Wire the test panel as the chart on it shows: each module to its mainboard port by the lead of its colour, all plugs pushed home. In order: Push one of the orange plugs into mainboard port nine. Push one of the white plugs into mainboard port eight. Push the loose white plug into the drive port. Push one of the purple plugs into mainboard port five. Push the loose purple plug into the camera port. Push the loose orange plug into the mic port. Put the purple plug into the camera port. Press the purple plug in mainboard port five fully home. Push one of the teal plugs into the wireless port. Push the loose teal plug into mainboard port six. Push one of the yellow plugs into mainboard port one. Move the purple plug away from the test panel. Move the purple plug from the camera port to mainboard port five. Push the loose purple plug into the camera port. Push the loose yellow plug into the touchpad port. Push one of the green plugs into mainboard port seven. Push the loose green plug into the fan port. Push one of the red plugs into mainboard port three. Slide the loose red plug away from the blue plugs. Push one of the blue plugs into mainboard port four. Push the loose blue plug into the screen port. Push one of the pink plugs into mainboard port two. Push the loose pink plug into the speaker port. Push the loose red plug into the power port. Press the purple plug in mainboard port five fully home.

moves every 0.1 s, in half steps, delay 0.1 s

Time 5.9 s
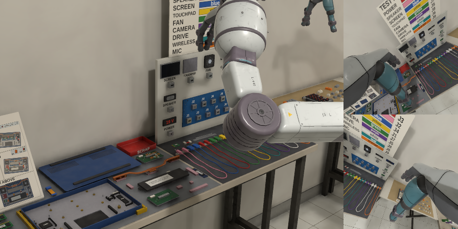C522 R648598740501600500444501583119t521486652i530630654m506630655e768587739 L538600640501600499556499417119t521514652i530370654m506370654e551615529

hold
Ri499500500m500498500
Ri497500500m500476498
Ri494500500m501446482
Ri493500499m502434454
Rm502453449
Rm502480464
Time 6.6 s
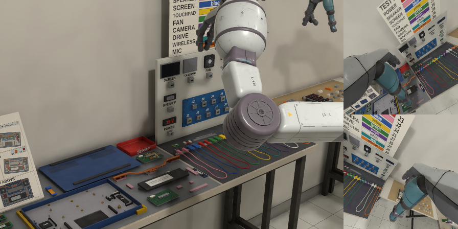C522 R648598740501600500444501583089t521486652i523627654m507564622e768587739 L538600640501600499556499417119t521514652i530370654m506370654e551615529

hold
Rm500498492
Rm500500494
hold
B500503500
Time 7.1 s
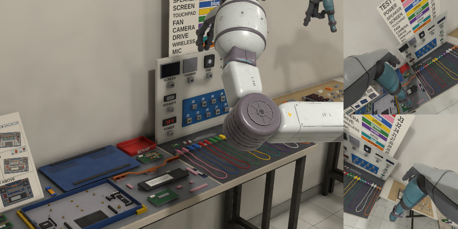C522 R648598740501600500444501583083t521486652i522625654m508554594e768587739 L538600640501600499556499417119t521514652i530370654m506370654e551615529

B499505500
B498508501
B498510501
B498513501
B497515501
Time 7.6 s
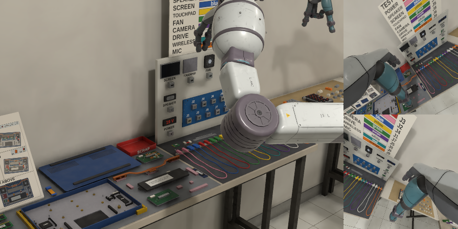C522 R645598737501600500444501583084t521486652i522625654m508555593e764587736 L535600637500600499557499418119t521514652i530370654m506370654e548615525

B497518502
B497520502
B496522502
B495524502
B495526502
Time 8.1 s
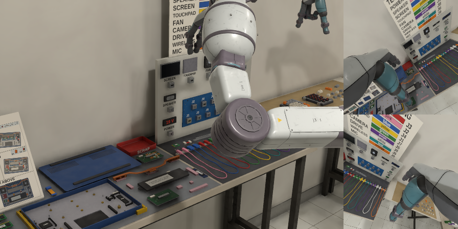C522 R637598730501600500443501582084t521486652i522625654m508555593e757587730 L528600630501600499557499418119t521514652i530370654m506370654e542615518

B495528503
B495530503
B494531503
B494533503
B494534503
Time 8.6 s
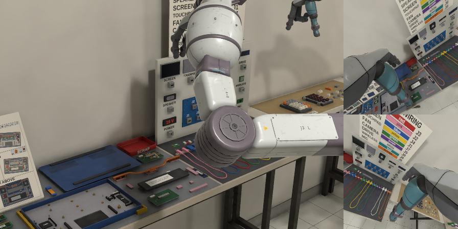C522 R624598718501600500442501582084t521486652i522625654m508555593e744587719 L516600617501600499558499419119t521514652i530370654m506370654e531615505

B494535503
B493537503
B493538503
B493538503
B493539504
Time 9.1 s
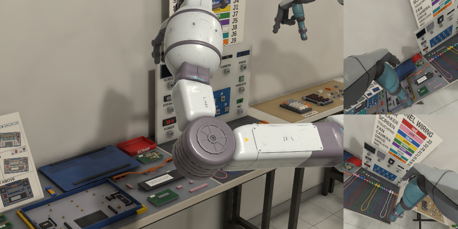C522 R607598701501600500441501581084t521486652i522625654m508555593e725587703 L500600598501600499559499419119t521514652i530370654m506370654e515615485

B493540504
B493540504
B493539503
B492539503
B492540504
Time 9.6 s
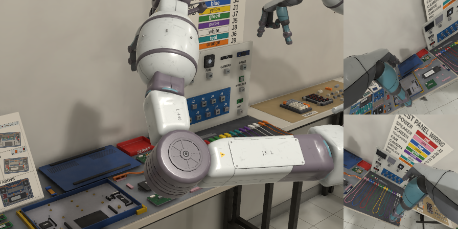C522 R591598686501600500440501580084t521486652i522625654m508555593e711587690 L486600581501600499560499420119t521514652i530370654m506370654e504615471

B493540504
B493539503
B493538503
B493537504
B494536504
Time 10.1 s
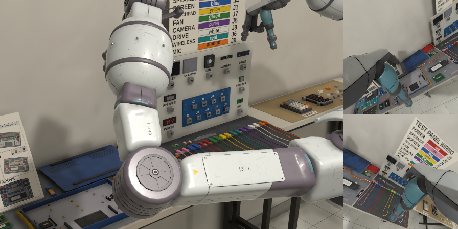C522 R574598668501600500439501579084t521486652i522625654m508555593e694587674 L470600563501600499561499421119t521514652i530370654m506370654e490615452

B494534503
B494533502
B494532503
B494531503
B495529503
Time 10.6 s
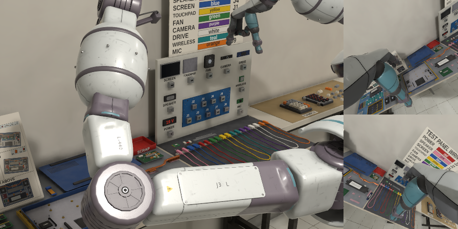C522 R560598653501600500438501579084t521486652i522625654m508555593e679587661 L457600546501600499562499422119t521514652i530370654m506370654e478615436

B495527502
B496525502
B496523502
B496521502
B496518502
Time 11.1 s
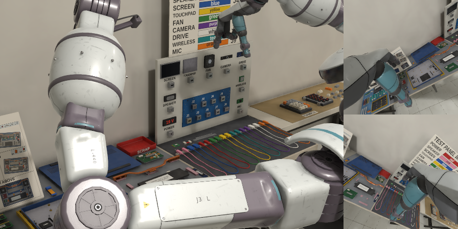C522 R548598641501600500438501578084t521486652i522625654m508555593e668587650 L447600533501600499563499422119t521514652i530370654m506370654e468615423

B497516501
B498514501
B498512501
B498509501
B499506501
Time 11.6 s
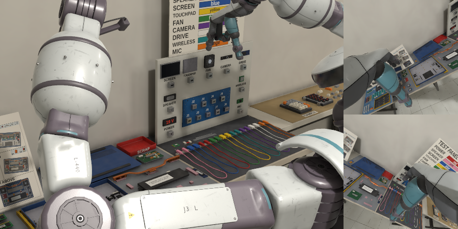C522 R542598634501600500437501578084t521486652i522625654m508555593e661587643 L440600525501600499563499422119t521514652i530370654m506370654e462615415

B500504500
hold
hold
hold
hold
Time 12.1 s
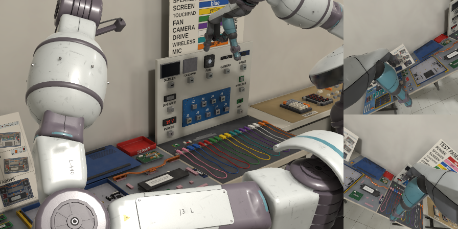C522 R541598633501600500437501578084t521486652i522625654m508555593e660587642 L439600525501600499563499422119t521514652i530370654m506370654e462615415

hold
hold
hold
hold
R510508513499504503500t500502501i499498501
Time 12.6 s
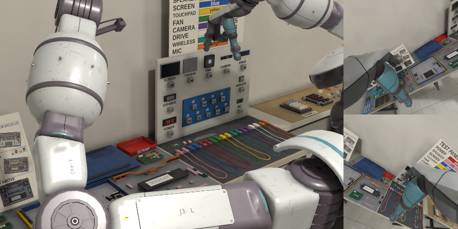C522 R541598633501600500437501578084t521486652i522625654m508555593e660587642 L439600525501600499563499422119t521514652i530370654m506370654e462615414

R523518526499508505500t500505501i499494500
R530524533497510507500t500508501i500491500
R532524537497510507500t500510501i500490500
R535526542498508508500t500512501i500491500
R536530544498508508500i500490500e558532500
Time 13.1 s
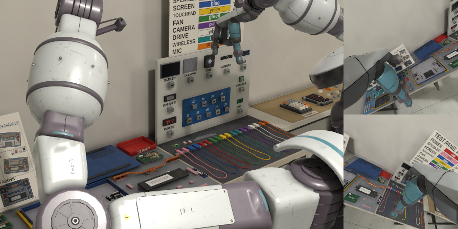C522 R547604641495600498443499582067t522497655i521614655m508555593e667593643 L440600525501600499563499422119t521514652i530370654m506370654e462615414

R540532546497510507500t500505499i500490497e556526496
R542534550497510507500t500506499i501489491e560528494
R544536553497510507500t500508500i502490486
R545538555498508508500t500509497i503491484
R549540557498508508500t500510492i502492490
